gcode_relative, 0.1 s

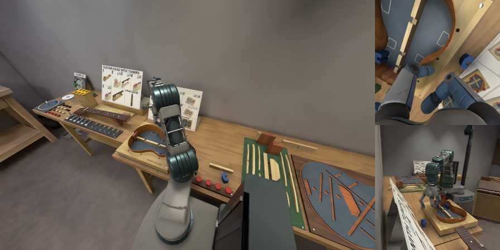R 359 -459 108, -10 8 -99, -27 -96 -5, 52, tips 0 -22 158, -24 0 99, 0 49 157, -126 0 136. Base. Head -69 43. Camera -30 85 694, 26 -68 -68, -94 -35 0

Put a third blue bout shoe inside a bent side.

G91 G1 X4.3 Y-5.4 Z-0.9 A-0.5 B-0.2 C-8.2 S51.9
